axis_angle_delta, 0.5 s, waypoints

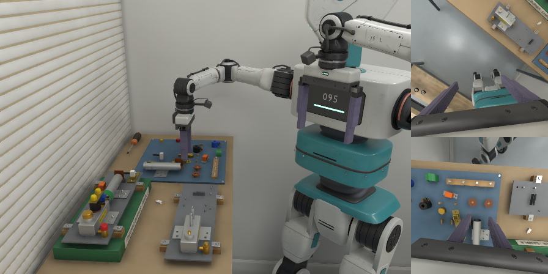R 323 -470 83, 0 0 -100, 76 65 0, 52. L 291 78 324, 0 0 -100, 0 -100 0, 128. Base. Camera 1098 562 664, -60 -71 -37, -76 65 0

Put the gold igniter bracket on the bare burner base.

right position: -5.3 -7.4 -3.2; rotation: -0.01 0.01 1.00 16.6
left position: 0.0 0.0 0.0; rotation: 0.74 -0.67 -0.02 0.1
base: 0.0 0.0 0.0
